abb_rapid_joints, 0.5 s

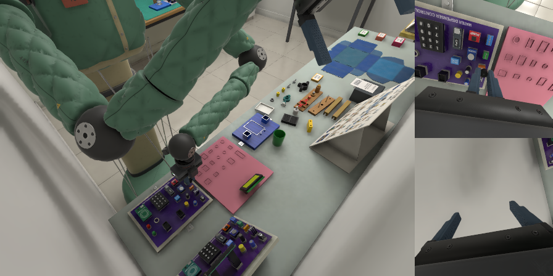R joints 67 -4 -49 93 -4 -116 -41, 863 149 1493, 78 -27 -57, -58 4 -81, 110. L joints 40 29 -79 108 44 -88 80, 552 6 866, 0 1 -100, -9 100 1, 16. Torso joints 945. Camera 982 -191 1649, -53 37 -76, 63 78 -6
T_ROB_R: MoveAbsJ [67.0,-4.3,-48.7,93.1,-4.0,-116.4,-40.9], vmax, fine, tool0;
T_ROB_R: g_MoveTo 110.0;
T_ROB_L: MoveAbsJ [39.6,29.5,-79.1,108.0,43.8,-88.5,80.3], vmax, fine, tool0;
T_ROB_L: g_MoveTo 15.6;
Set_torso [945.0];

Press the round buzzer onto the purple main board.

T_ROB_R: MoveAbsJ [67.1,-4.4,-48.8,93.0,-4.0,-116.4,-40.8], vmax, fine, tool0;
T_ROB_L: MoveAbsJ [41.5,14.7,-80.1,96.4,42.7,-90.6,82.6], vmax, fine, tool0;
T_ROB_L: g_MoveTo 0.0;
